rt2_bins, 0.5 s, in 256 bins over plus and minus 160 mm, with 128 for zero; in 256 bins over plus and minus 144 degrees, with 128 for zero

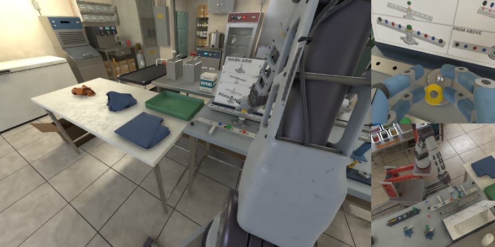R 680 -475 1014, 57 -52 -64, -67 -74 -1, 22, tips 18 -19 147, 18 18 147, -18 21 147, -18 -20 147. Base. Head -31 37. Camera 289 145 1388, 69 -41 -60, -52 -86 0

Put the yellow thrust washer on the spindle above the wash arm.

0 124 124 131 128 128 128 210 128 128 128 128 128 128 128 126 127 128 128 128 128 128 128 128 128
